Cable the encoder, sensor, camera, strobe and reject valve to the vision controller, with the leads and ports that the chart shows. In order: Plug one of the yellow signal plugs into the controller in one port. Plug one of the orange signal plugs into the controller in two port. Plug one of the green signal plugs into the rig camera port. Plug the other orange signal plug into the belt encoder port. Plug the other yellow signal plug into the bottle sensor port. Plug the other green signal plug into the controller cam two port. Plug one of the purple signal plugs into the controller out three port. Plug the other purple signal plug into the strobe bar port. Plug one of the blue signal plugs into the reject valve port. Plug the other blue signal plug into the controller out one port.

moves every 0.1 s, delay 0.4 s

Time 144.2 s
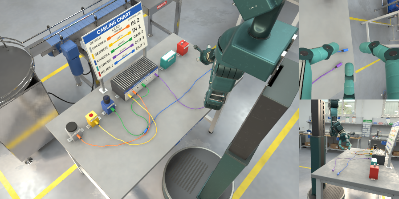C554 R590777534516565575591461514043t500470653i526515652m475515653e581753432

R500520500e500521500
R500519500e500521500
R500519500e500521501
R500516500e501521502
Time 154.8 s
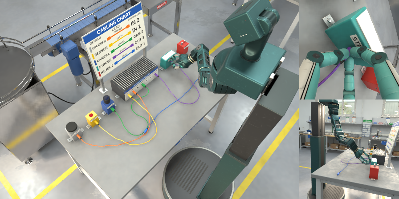C554 R542808552443561555539461583005t500491649i509505653m489506651e578756470

R499483468498508499500t500490502i509505500m492505501
R489486462498510498500t500484503i514508500m487507502
R481490460498512498500t500483503i514508500m487508502
R481493465498511499500m491505501
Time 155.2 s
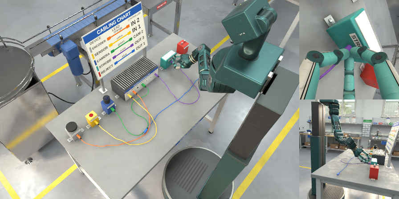C554 R544805549444560557540460582005t500491649i509505653m489506650e579760466

R485495471499508500500
R490496479500505501500t500498500
R494498486500503501500t500499500
R497499493500502500500
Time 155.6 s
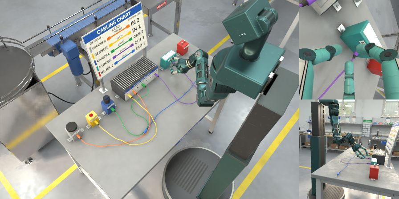C554 R539799533455564563552461576035t500474652i522513653m477513652e576770448

hold
R499500500
hold
hold
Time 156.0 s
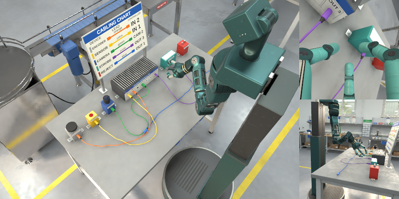C554 R535798525460564565558462572041t500471652i525515653m475515652e574774438

R500496500e500496500
R500489500e500489500
R500481500e500482501
R500476500e500479501
R500475500e500478501
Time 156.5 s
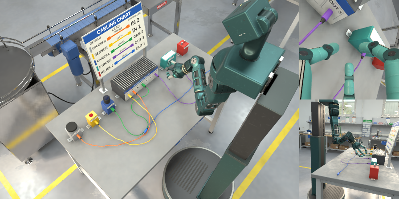C554 R535798525460564566558462572042t500471652i525515653m475515652e574774437

R500477500e500479501
R500478500e500480501
R500480500e500481500
R500481500e500480500
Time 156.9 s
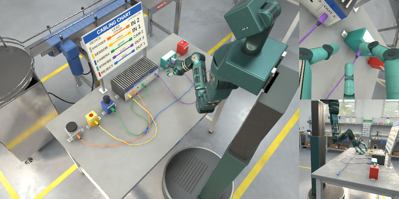C554 R535790525460564566558462572042t500471652i525515653m475515652e574767437

R500481500e500480500
R500481500e500480500
R500486500e500480498
R500493500e500487498
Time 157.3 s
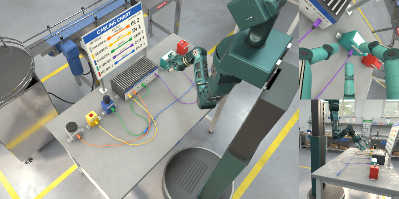C554 R535780525460564566558462572042t500471652i525515653m475515652e574758438

hold
hold
hold
hold
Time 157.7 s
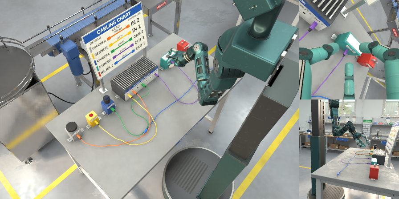C554 R535773525460564566558462572042t500471652i525515653m475515652e574750437

hold
B496500494
B488500482
B477501467
R504498498 B468501453
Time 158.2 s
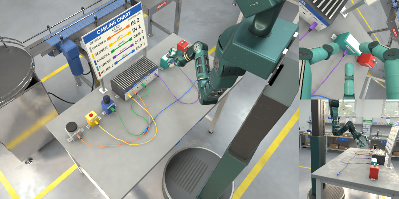C554 R535772525460564566558462572042t500471652i525515653m475515652e574749437

B461502443
R504498498 B455503434
B451503429
B452503430
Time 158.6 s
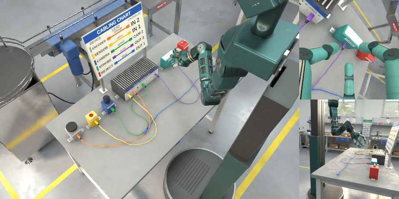C554 R544773525464565568561462569042t500471652i525515653m475515652e580749435

B454503432
B457503438
B463502447
B470501458
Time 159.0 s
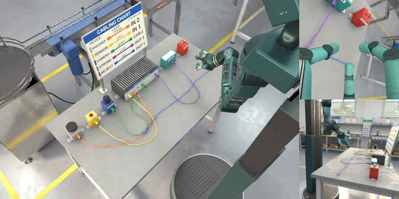C554 R585772518478564573574462556042t500471652i525515653m475515652e600749423

B480501472
R497501502 B490501486
R496501503 B502500493
B513500488
